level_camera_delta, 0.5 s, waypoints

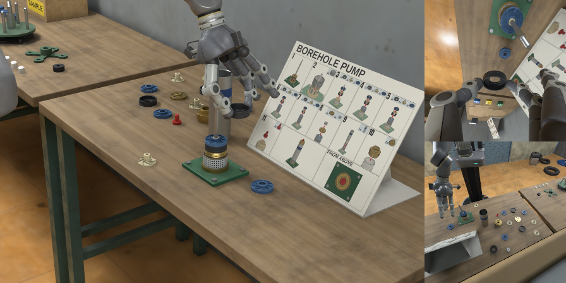R 67 591 1407, 32 91 -27, 66 0 75, 48, tips 0 -38 176, 30 99 175, 0 33 178, -30 95 177. Base. Camera 806, 1 44 90, 100 -2 0

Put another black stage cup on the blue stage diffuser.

R456456581500501501485t500510498i500500500m500486496r500500500
